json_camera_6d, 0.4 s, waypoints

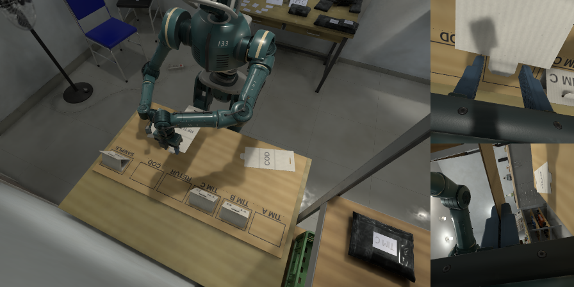R -173 -83 1074, 90 37 -24, 0 53 85, 1. L -196 26 995, -1 53 85, 91 36 -22, 47. Base. Camera 1050, 0 -52 -85
{"right": {"position": [-0.173, -0.083, 1.074], "rotation": [-0.438, 0.763, -0.475, 0.005, 0.530, 0.848], "gripper": 0.001}, "left": {"position": [-0.196, 0.026, 0.995], "rotation": [0.422, -0.766, 0.486, 0.907, 0.361, -0.219], "gripper": 0.047}, "base": [0.000, 0.000, 0.000]}

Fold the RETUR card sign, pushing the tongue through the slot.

{"right": {"position": [-0.174, -0.082, 1.072], "rotation": [-0.438, 0.764, -0.473, 0.005, 0.529, 0.849], "gripper": 0.000}, "left": {"position": [-0.185, 0.022, 0.979], "rotation": [0.368, -0.817, 0.445, 0.929, 0.344, -0.137], "gripper": 0.096}, "base": [0.000, 0.000, 0.000]}
